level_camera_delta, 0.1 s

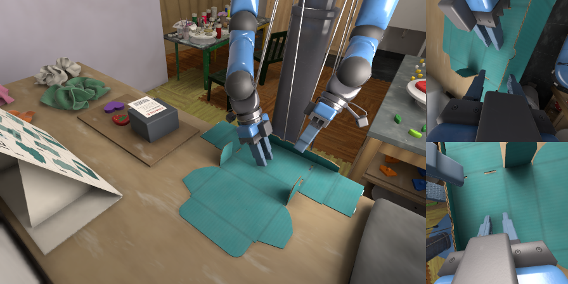R 154 487 511, 37 88 -30, -63 0 -77, 26. L 251 438 514, -46 84 -30, 45 51 73, 51. Base. Camera 1286, 1 64 77, 100 -1 0

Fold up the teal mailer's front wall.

R501513502501499500501 L493507489498500502499 B500500500
